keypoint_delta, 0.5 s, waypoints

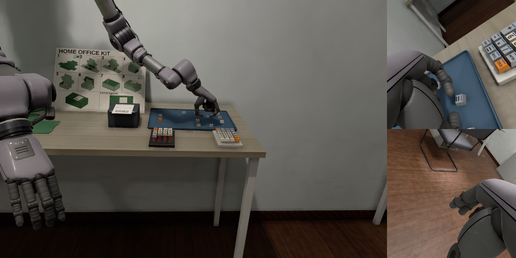R -274 367 472, 0 100 0, 71 0 -71, 96, tips 15 -12 123, 26 105 124, 5 106 125, -16 106 122, -40 102 103. L 80 412 1164, -1 100 0, -97 -1 -23, 11, tips 15 -28 109, 23 -65 110, 5 -43 74, -11 -40 66, -27 -38 59. Base. Camera 460, 2 38 93, 100 -6 0

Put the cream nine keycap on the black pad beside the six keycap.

R500500500 L578519564505499500497499498t500500500i500500500m500500500r500500500l500500500 B500500500
